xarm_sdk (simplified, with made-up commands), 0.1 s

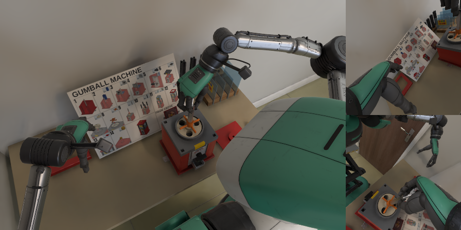R 410 -27 307, -1 0 -100, -10 99 0, 11, tips 15 33 124, 24 57 125, 6 61 126, -10 40 66, -22 40 59. L 431 300 316, 0 0 -100, -91 42 0, 96, tips 15 16 121, 21 -108 123, 4 -110 123, -13 -111 119, -28 -108 100. Base. Camera 58 255 925, 48 -29 -83, -50 -86 1
right.set_servo_cartesian([410.0, -27.2, 307.3, -180.0, -0.5, -174.0])
right.set_gripper_position(98)
right.move_thumb(14.8, 33.1, 124.3)
right.move_index(23.7, 57.2, 125.3)
right.move_middle(6.2, 61.2, 125.5)
right.move_ring(-9.9, 39.9, 66.2)
right.move_little(-21.7, 39.5, 59.1)
left.set_servo_cartesian([431.3, 300.5, 316.0, -179.9, 0.3, -115.1])
left.set_gripper_position(850)
left.move_thumb(15.2, 15.9, 121.1)
left.move_index(21.3, -108.0, 123.3)
left.move_middle(4.1, -110.2, 123.5)
left.move_ring(-12.8, -111.0, 119.5)
left.move_little(-28.3, -108.4, 99.5)
base.move(0.0, 0.0, 0.0)

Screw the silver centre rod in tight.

right.set_servo_cartesian([409.5, -28.2, 308.0, -180.4, -0.7, -193.0])
right.set_gripper_position(70)
right.move_thumb(15.0, 33.6, 124.0)
right.move_index(23.7, 52.2, 125.3)
right.move_middle(6.1, 60.6, 124.7)
right.move_ring(-10.0, 39.8, 66.2)
right.move_little(-21.4, 39.4, 58.7)
left.set_servo_cartesian([430.9, 300.2, 316.2, -179.9, 0.3, -115.1])
left.move_thumb(15.6, 16.1, 121.0)
left.move_index(21.6, -112.0, 120.7)
left.move_middle(4.2, -110.4, 123.5)
left.move_ring(-12.7, -111.1, 119.4)
left.move_little(-28.3, -108.5, 99.4)
base.move(0.0, -0.1, 0.0)
